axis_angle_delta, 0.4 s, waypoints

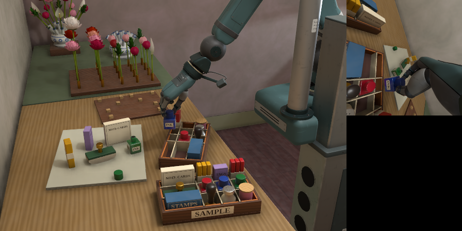R 153 478 133, 36 12 -92, -28 96 1, 10, tips 15 30 124, 15 64 126, 7 45 63. Base. Camera -868 775 637, 86 -26 -44, -30 -95 -2

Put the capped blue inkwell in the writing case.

position: 2.0 -6.0 -1.4; rotation: -0.12 0.07 -0.99 4.0; gripper: 0.0; thumb: 0.1 1.1 -0.3; index: 0.2 -1.2 -0.3; middle: 0.0 0.0 0.1
base: 0.0 0.0 0.0
